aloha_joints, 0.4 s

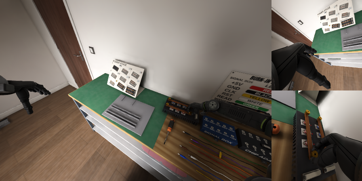R joints 59 77 -86 79 104 -28 -25, 499 -490 81, -2 -2 -100, 97 26 -2, 13, tips 12 26 104, 21 51 105, 6 52 105, -8 34 50, -18 33 45. L joints 156 85 -130 127 85 -80 42, 425 332 404, 0 0 -100, -100 0 0, 81, tips 13 10 103, 18 -89 104, 3 -90 105, -11 -90 102, -24 -88 86. Torso joints 838. Base. Camera 136 -11 666, 75 -10 -65, -13 -99 0
[2.728, 1.475, -2.275, 2.218, 1.492, -1.389, 0.733, 1.00, 0.013, 0.010, 0.103, 0.018, -0.089, 0.104, 0.003, -0.090, 0.105, -0.011, -0.090, 0.102, -0.024, -0.088, 0.086, 1.023, 1.347, -1.509, 1.375, 1.809, -0.486, -0.429, 0.16, 0.012, 0.026, 0.104, 0.021, 0.051, 0.105, 0.006, 0.052, 0.105, -0.008, 0.034, 0.050, -0.018, 0.033, 0.045, 0.838, 0.000, 0.000, 0.000]

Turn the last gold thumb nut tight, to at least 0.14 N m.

[2.730, 1.478, -2.274, 2.218, 1.491, -1.391, 0.731, 1.00, 0.013, 0.010, 0.103, 0.018, -0.089, 0.104, 0.003, -0.090, 0.105, -0.011, -0.090, 0.102, -0.024, -0.088, 0.086, 1.016, 1.350, -1.516, 1.610, 0.739, -0.699, 1.174, 0.00, 0.015, 0.037, 0.101, 0.019, 0.044, 0.103, 0.005, 0.046, 0.103, -0.008, 0.035, 0.047, -0.018, 0.034, 0.044, 0.838, 0.000, 0.000, -0.001]
